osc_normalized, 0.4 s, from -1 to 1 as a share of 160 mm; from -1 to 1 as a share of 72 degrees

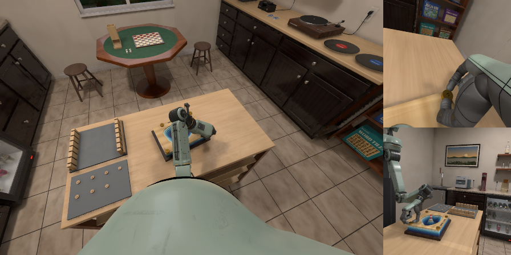R 578 -165 62, 20 -14 -97, -40 -92 5, 10, tips 22 36 128, 24 75 131, 8 54 75, -13 51 68. Base. Camera 103 -11 796, 59 -9 -81, -15 -99 0

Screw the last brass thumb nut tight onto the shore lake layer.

[0.004, 0.003, 0.017, 0.002, 0.004, 0.196, 0.75, 0.001, -0.021, -0.004, -0.001, 0.024, -0.003, 0.000, 0.000, 0.000, 0.000, 0.000, 0.000, 0.000, 0.000, 0.000]
